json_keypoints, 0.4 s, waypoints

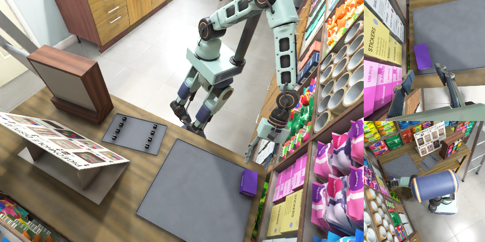R 203 613 952, 36 31 -88, 65 -76 0, 67. Base. Camera 669 684 1656, -35 -46 -82, -85 52 7
{"arm": {"points": [159.6, 575.6, 1057.5, 174.5, 646.0, 952.0, 231.1, 579.9, 951.8]}, "base": [0.0, 0.0, 0.000]}

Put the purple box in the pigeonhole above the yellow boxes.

{"arm": {"points": [186.5, 594.0, 999.3, 200.8, 665.0, 894.2, 257.8, 599.3, 893.6]}, "base": [0.0, -0.1, 0.000]}
